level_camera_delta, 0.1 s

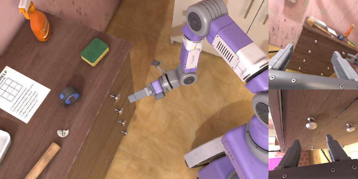R -51 1169 454, -89 35 -28, 19 87 46, 62. L 121 946 -253, -86 17 48, 42 -27 86, 94. Camera 1230, -4 92 38, 100 4 0

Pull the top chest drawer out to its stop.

R498500500500500500500 L500500500
